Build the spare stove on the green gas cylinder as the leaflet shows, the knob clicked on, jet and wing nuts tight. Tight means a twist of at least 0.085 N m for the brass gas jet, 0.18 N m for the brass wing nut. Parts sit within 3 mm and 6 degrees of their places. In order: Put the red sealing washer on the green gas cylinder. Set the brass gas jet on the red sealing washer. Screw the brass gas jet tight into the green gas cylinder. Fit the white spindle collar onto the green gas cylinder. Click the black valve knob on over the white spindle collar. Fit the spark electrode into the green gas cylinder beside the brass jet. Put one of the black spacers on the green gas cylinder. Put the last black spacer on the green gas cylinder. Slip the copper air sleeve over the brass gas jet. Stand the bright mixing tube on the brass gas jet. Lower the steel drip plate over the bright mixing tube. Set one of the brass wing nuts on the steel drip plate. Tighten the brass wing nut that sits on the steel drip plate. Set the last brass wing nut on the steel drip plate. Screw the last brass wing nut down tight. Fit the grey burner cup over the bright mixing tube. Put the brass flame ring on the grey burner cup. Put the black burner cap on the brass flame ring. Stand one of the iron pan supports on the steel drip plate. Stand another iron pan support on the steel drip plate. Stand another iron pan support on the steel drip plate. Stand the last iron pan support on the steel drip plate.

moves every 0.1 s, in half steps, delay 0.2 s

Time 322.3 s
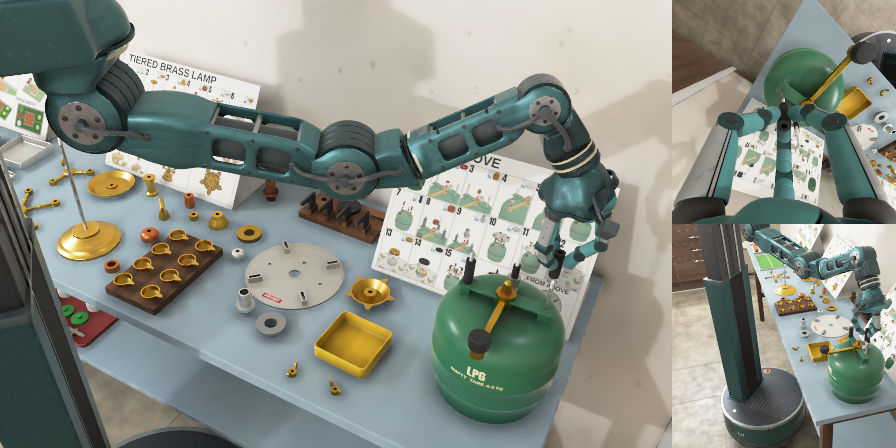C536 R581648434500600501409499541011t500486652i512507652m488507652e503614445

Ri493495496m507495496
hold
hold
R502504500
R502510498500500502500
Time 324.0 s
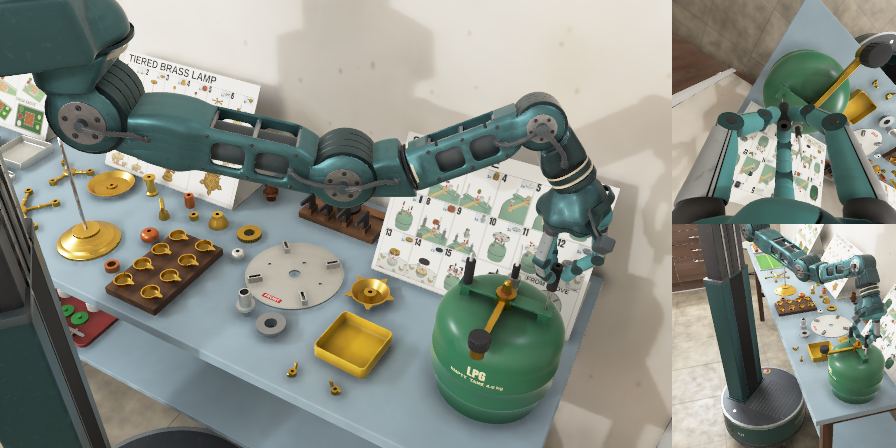C536 R581656434500600500409500541011t500486652i512507652m488507652e502618445

R500528500
R500516500
hold
hold
Rt500504498i495496497m506496497
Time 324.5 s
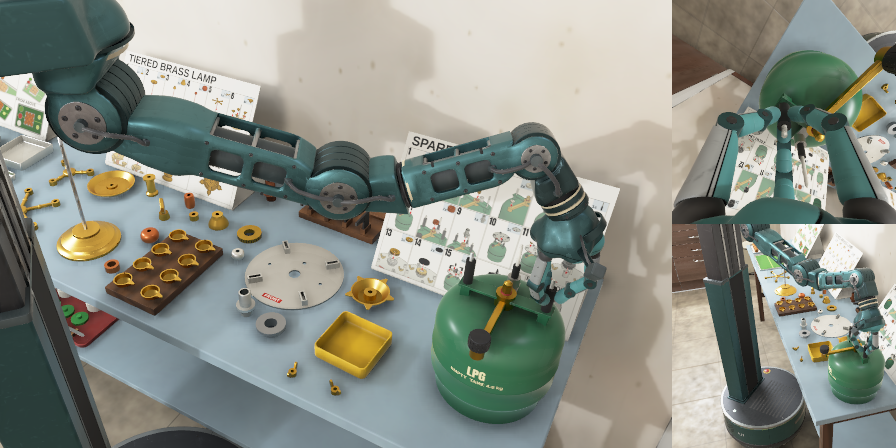C536 R581666434500600500409500541011t500486652i512507652m488507652e501623445

Rt500501499i498499499m502499499
R500500500t500499500i501500500m499500500
Rt500499500i501501500m499501500
Rt500498500i502501500m498501500
Rt500498500i502501500m498501500
Rt500494500i505503500m494503500
Rt500489501i509505500m490506500
Rt500488501i511506500m489506500
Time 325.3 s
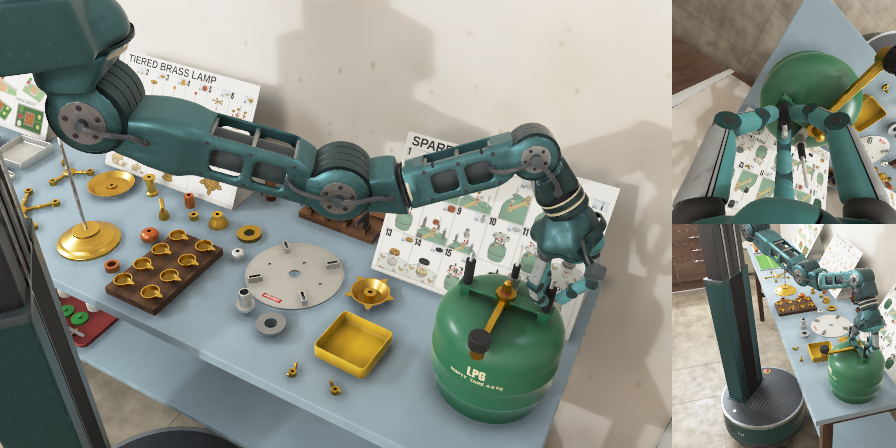C536 R581666434500600500409500541017t500483652i515509652m486508652e501623445

hold
hold
Rt500498500
R500498502
R500488502
R500478500
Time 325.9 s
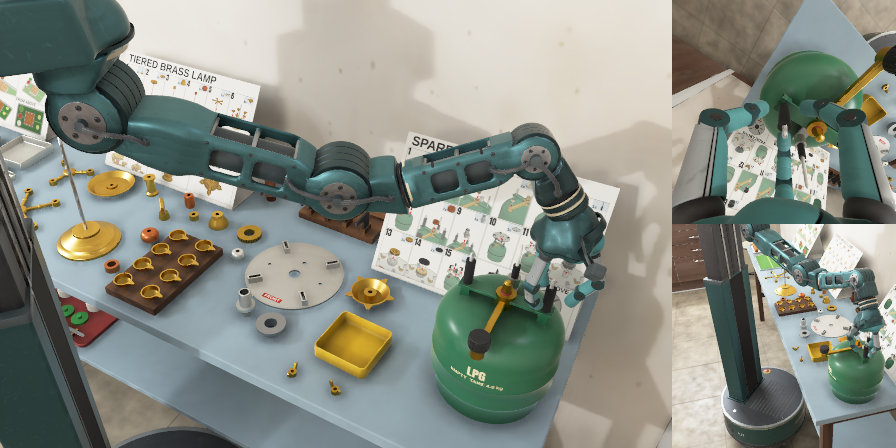C536 R581666434500600500409500541043t500470653i526515652m474515653e501623445

R500474500
R500474500
R500474500
R498470500
R486466496500504500500
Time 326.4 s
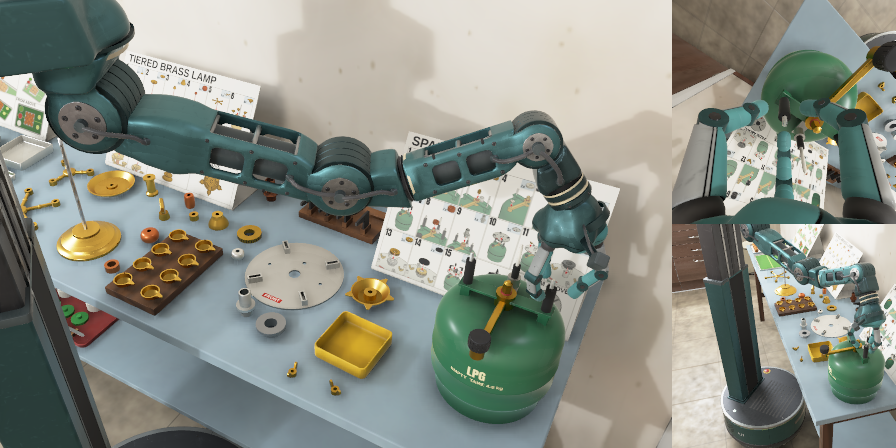C536 R581661434500600500409500541043t500470653i526515652m474515653e502621445

R471466489500508500500
R448474486500510500500
R423484486500508500500
R404504495500504502500
R392520505
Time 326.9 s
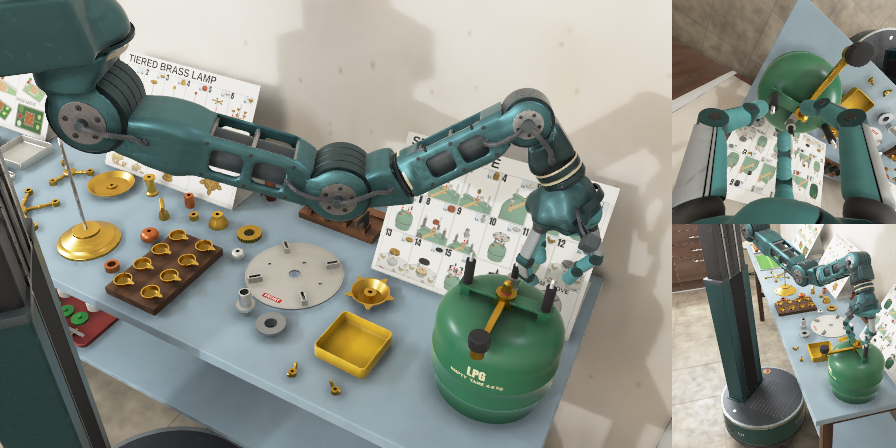C536 R575652432501600500411501545043t500470653i526515652m474515653e500625444

R390536515
R393548526502498502500
R397558535501494504500
R403560540499492504500
R406562544499490504500
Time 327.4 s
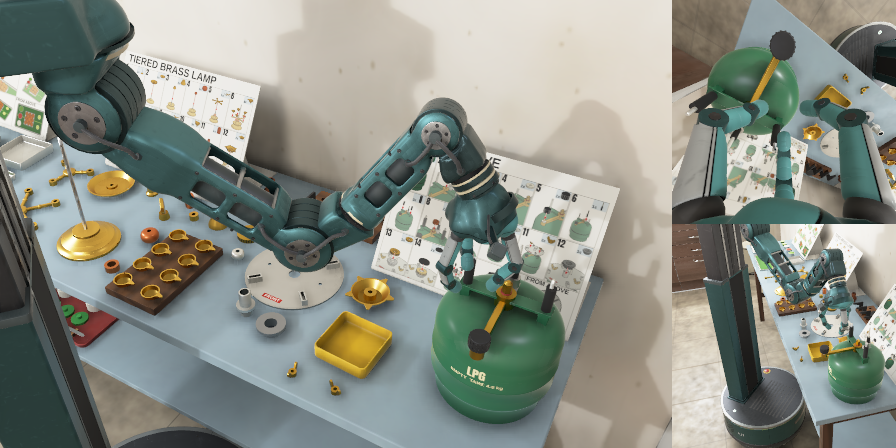C536 R547659434502600500412502547044t500470653i526515652m474515653e486650446

R407564548500488502500
R411562551500488502500
R412562555502486502500
R412560557502482502500
R414558559500480502500
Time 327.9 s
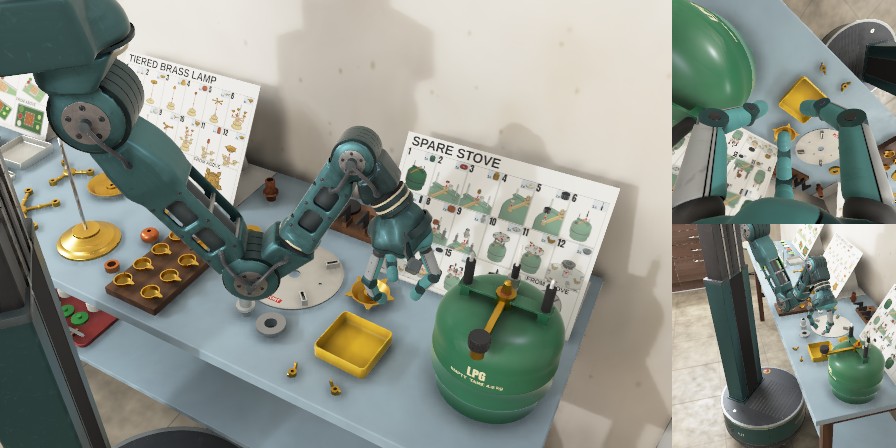C536 R521675446501600499408501538044t500470653i526515652m474515653e463669452

R414556561500478502500
R414552561502476502500
R414546561502472502500
R416542562502470502500
R420536556502466500500
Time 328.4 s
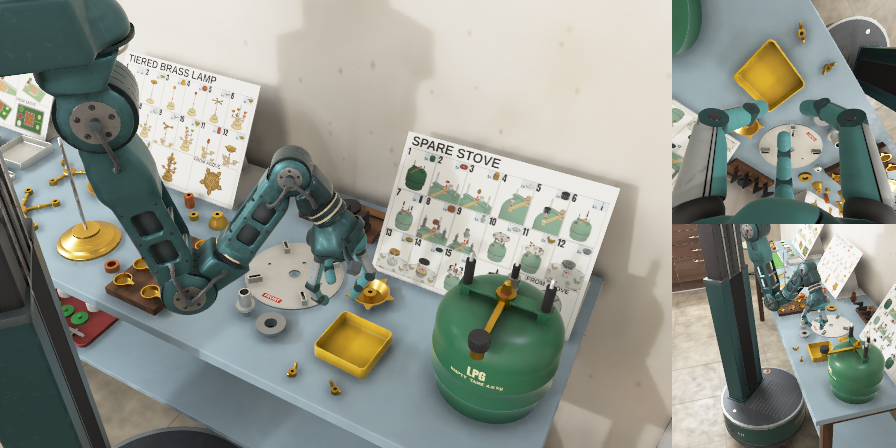C536 R497691463500600499402500519044t500470653i526515652m474515653e435680454

R430528548502464500500
R446518536502466502500
R462512524502468502500
R482506513502480500500
R495502505
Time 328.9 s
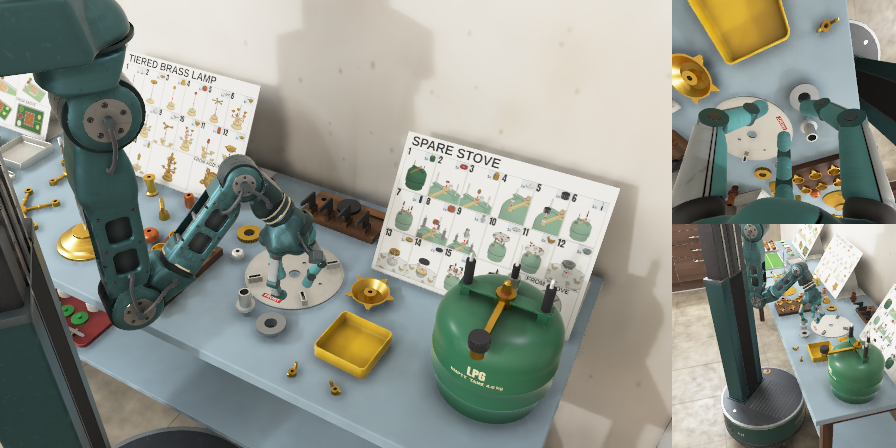C536 R477699476500600499401500488044t500470653i526515652m474515653e415681447

hold
hold
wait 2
R500496500
R500484500e500484500
R500468500e498466500
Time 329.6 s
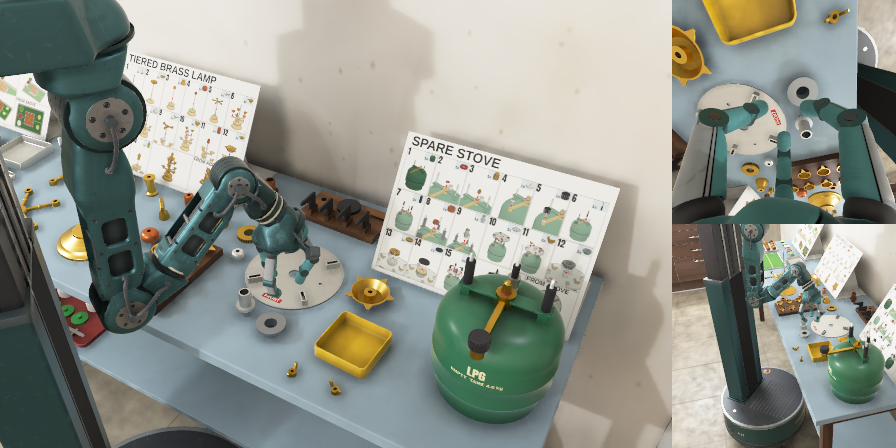C536 R475700478500600500402500479044t500470653i526515652m474515653e413681446

R500456500e502458500
R500448500e507460505
R500452500e506460503
R500460500e500460500
R500462500e498460500
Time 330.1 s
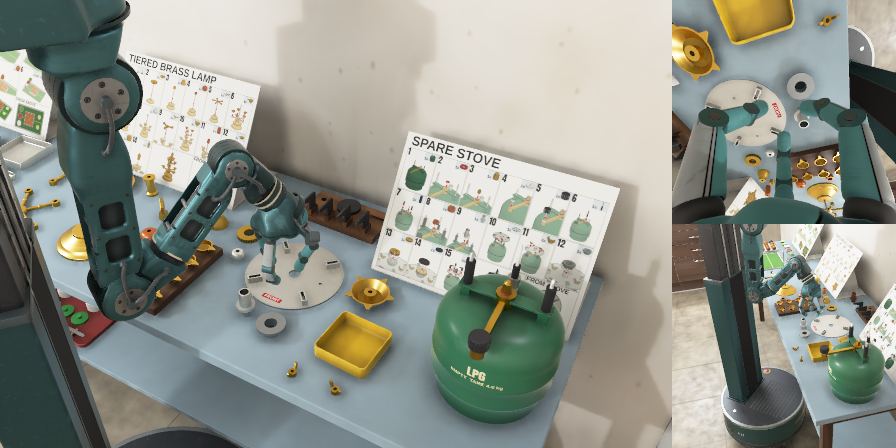C536 R475690478500600500402500479044t500470653i526515652m474515653e414673446

R500460500e500460500
R500462500e498460500
R500470500e493460495
Re491472495
hold
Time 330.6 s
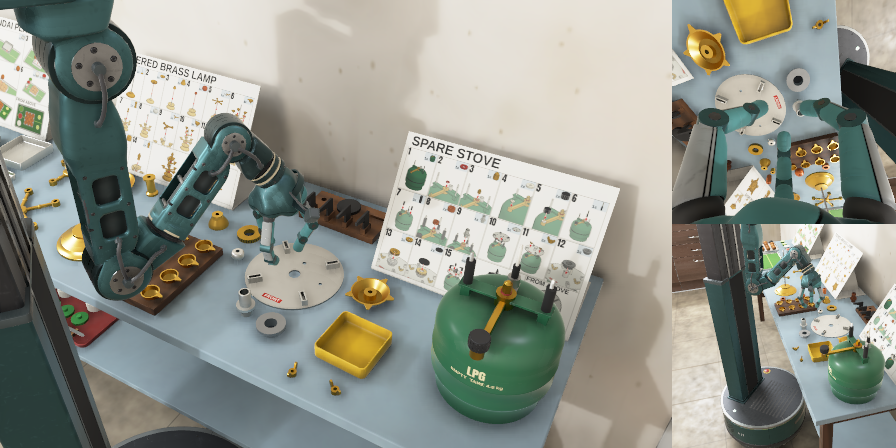C536 R475679478500600500402500479044t500470653i526515652m474515653e414662446

hold
hold
hold
R483502516500504500500
R465506531500508500500
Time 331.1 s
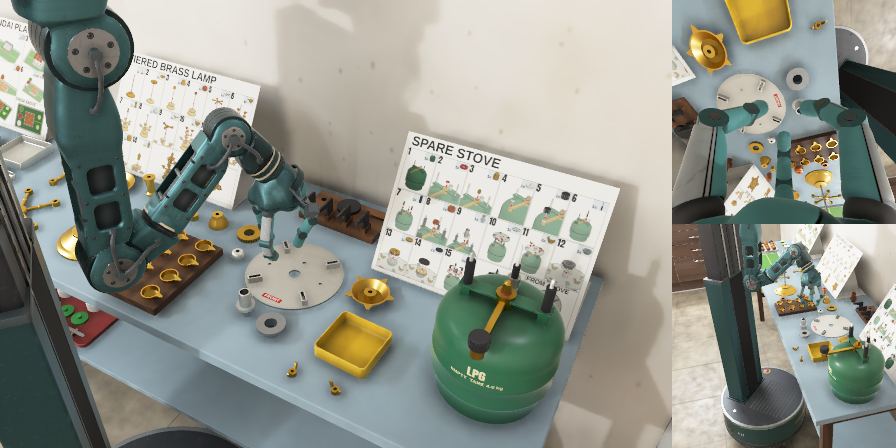C536 R475678478500600500402500479044t500470653i526515652m474515653e413659446

R447514544
R431522552
R414528556500496500500
R400532555500492502500
R393536550502488502500
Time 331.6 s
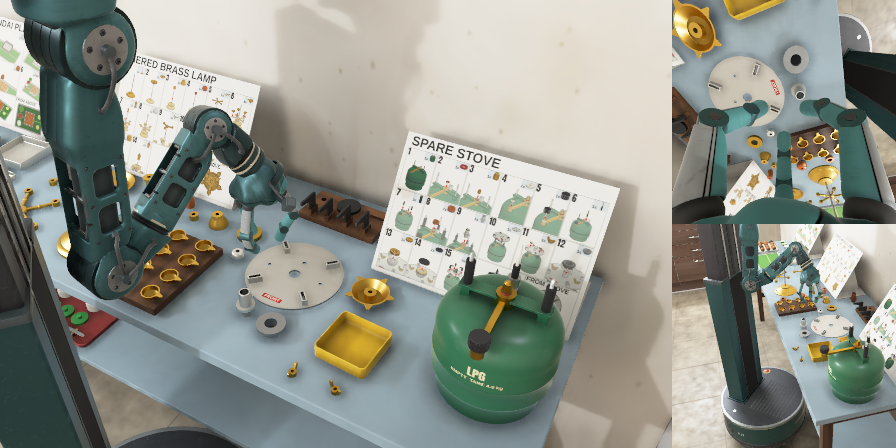C536 R464681487500600500401500483044t500470653i526515652m474515653e412658440

R390538544502486502500
R387540537500484502500
R383540534500482502500
R384540532501480504500
R384542531501480504500
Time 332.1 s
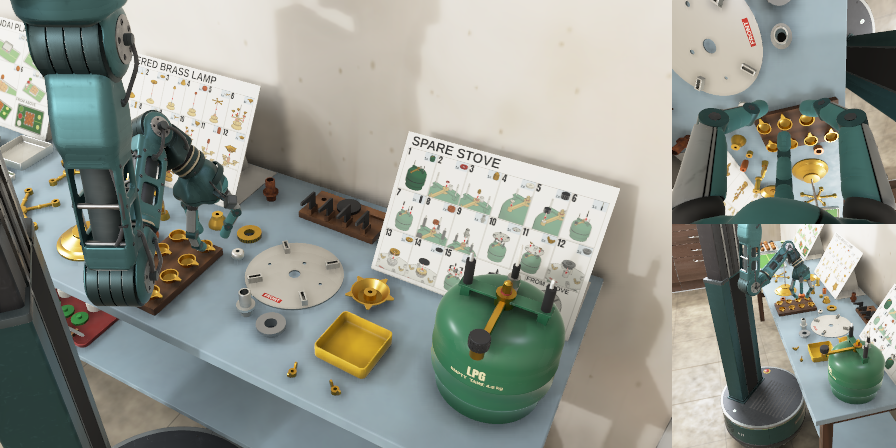C536 R435691500501600500404501472044t500470653i526515652m474515653e421657434

R384542531499480504500
R386540531499480504500
R392540532499482504500
R398540531500482502500
R414538529500484502500
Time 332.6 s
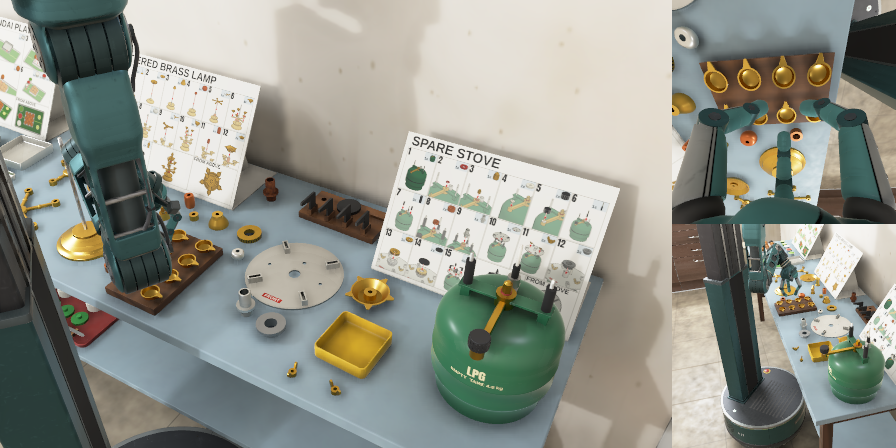C536 R404702509501600500411501455044t500470653i526515652m474515653e422659446

R431536526499486504500
R451534519499490504500
R468530513500492502500
R485516506
R496504501
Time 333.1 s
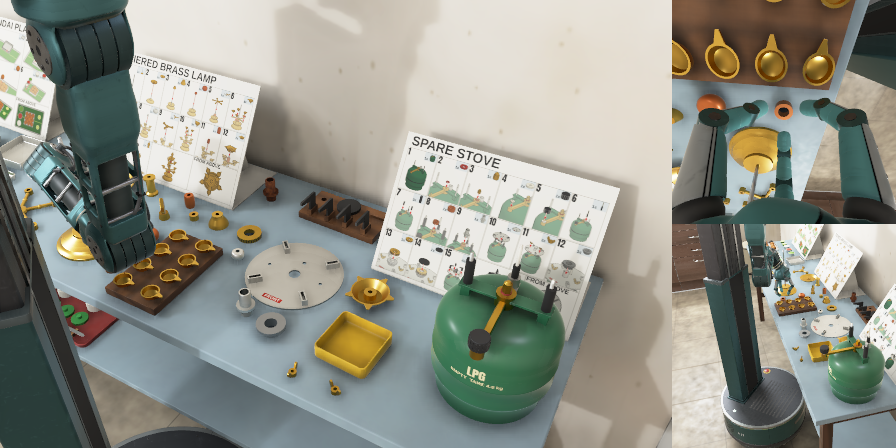C536 R382712516500600500418501443044t500470653i526515652m474515653e413658457

R500500500
hold
hold
R498506502500490500500
R497514504500480500500
R497522504500476500500
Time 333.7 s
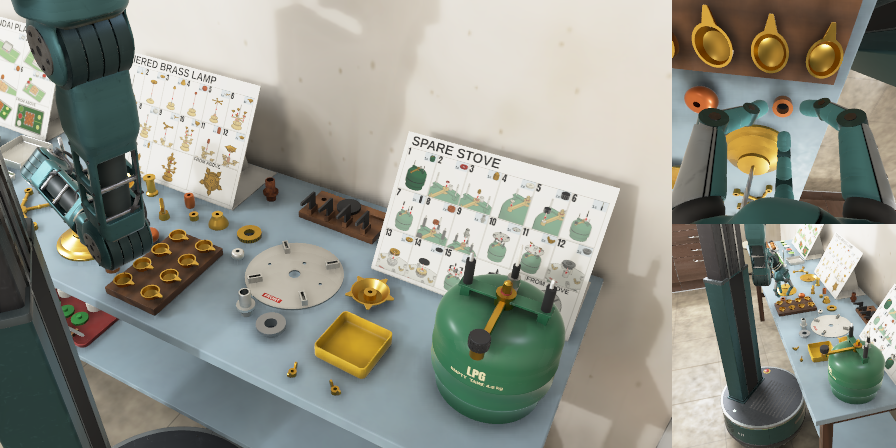C536 R380714516500600500419500441044t500470653i526515652m474515653e412658458

R497526504500478500500
R498524502500486500500
R500522500
R500518500
R500516500
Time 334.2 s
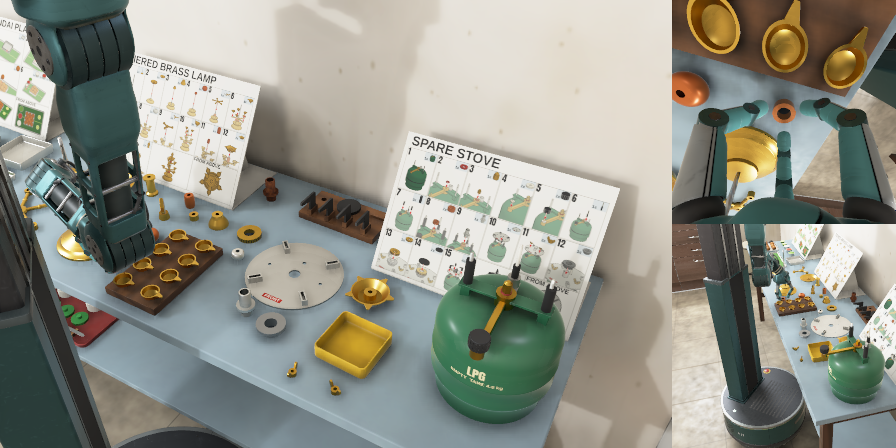C536 R380720517500600500431500428044t500470653i526515652m474515653e413658457

hold
R500502500
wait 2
Rt500506500i496497500m504497500
hold
Rt500506500m504497500
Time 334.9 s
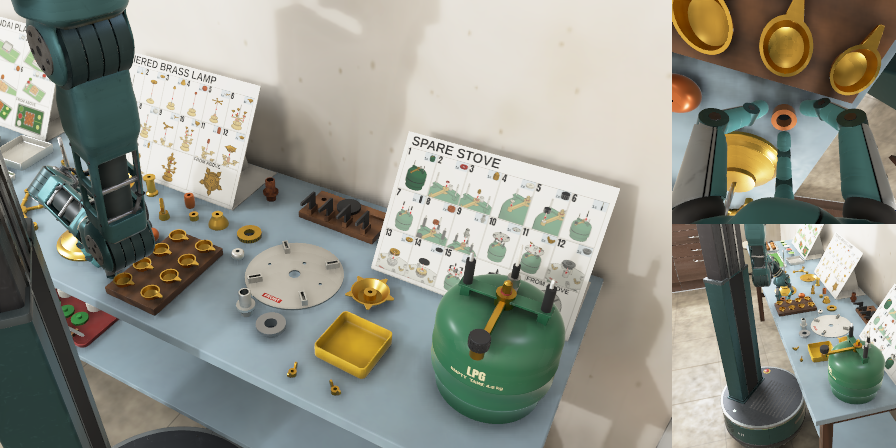C536 R380723517500600500431500428044t500470653i526515652m474515653e413658457

Rt500506500i496497500m505497500
Rt500506500i496497500
Rt500506500i496497500m505497500
Rt500501500i495497500m501500500
Rt500504498i496498498m504498498
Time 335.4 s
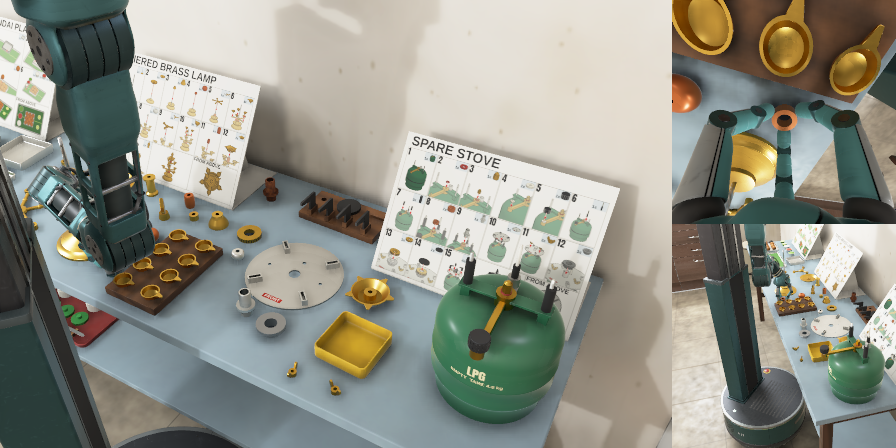C536 R380723517500600500431500428028t500479653i520512653m480512653e413658457

Rt500507497i492496496m508495496
Rt500507497i493496496
R500496500
R500490500
R502482500
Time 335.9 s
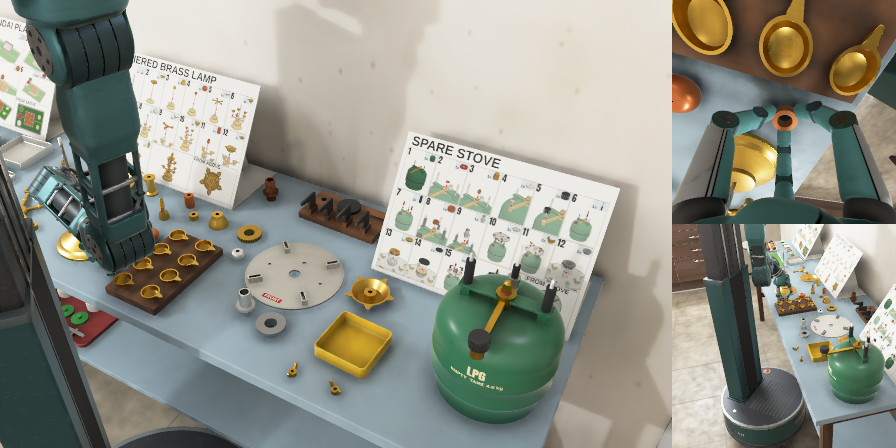C536 R380723517500600500431500428026t500480653i519511652m481511653e413658457

R506476503
R515470508t500507497i493496497m508495496
R528462516
R543452523i492496496
R558446527500502500500
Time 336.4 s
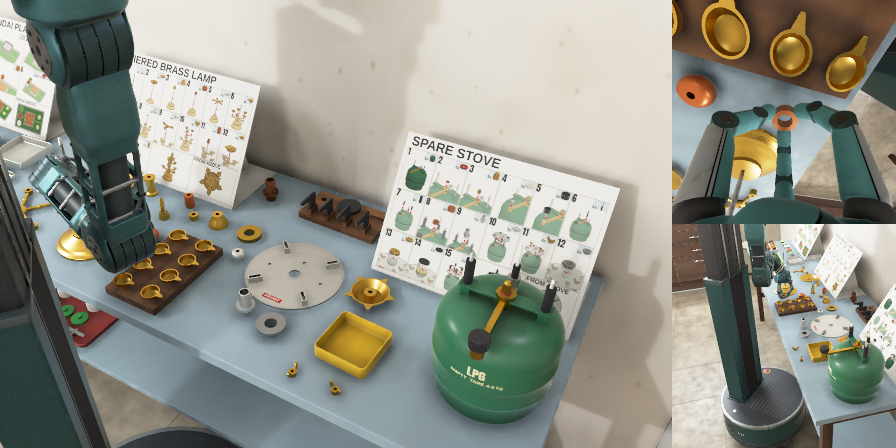C536 R382717519500600500431500428025t500480653i519511652m481511652e414659457

R572442531
R585442538
R595448539
R600454536
R604462534
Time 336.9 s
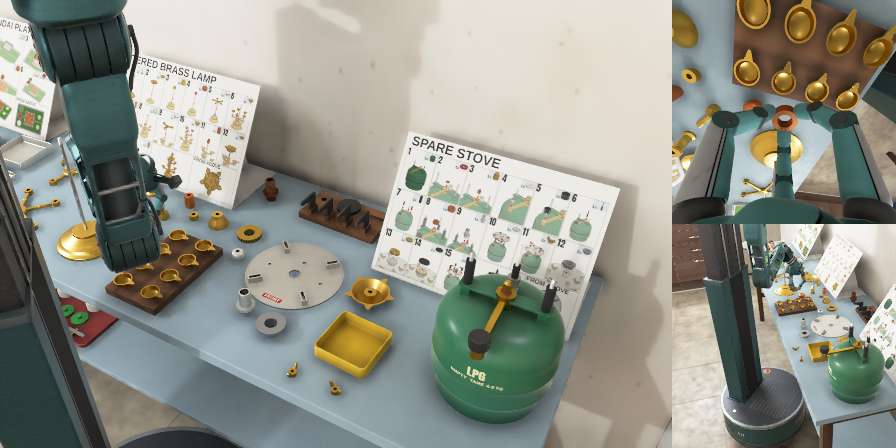C536 R401702527499600500430499428025t500480653i519511652m481511652e416659456

R608470533
R609474531500502498500
R609478531
R610480531
R611480529500502498500
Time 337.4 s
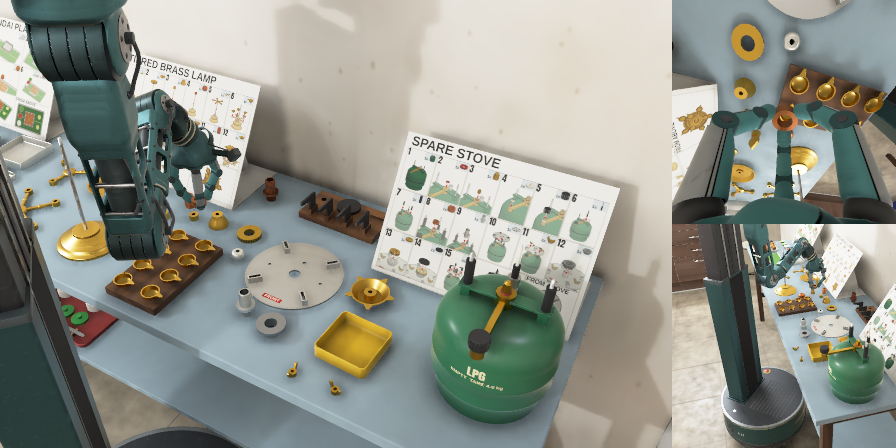C536 R430693536499600500430499429025t500480653i519511652m481511652e419658461

R605480528
R597480527
R585482525500502500500
R572484521
R548488514502502498500
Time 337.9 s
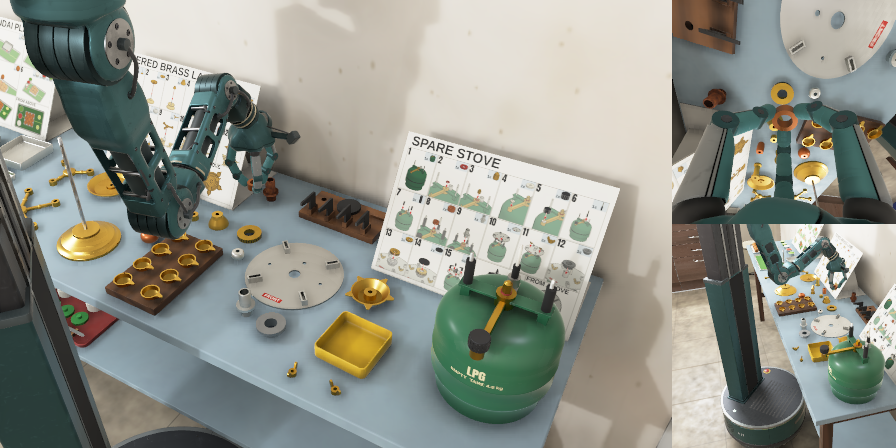C536 R459688544499600499429499430025t500480653i519511652m481511652e427656473

R521492505
R504498501
hold
hold
hold
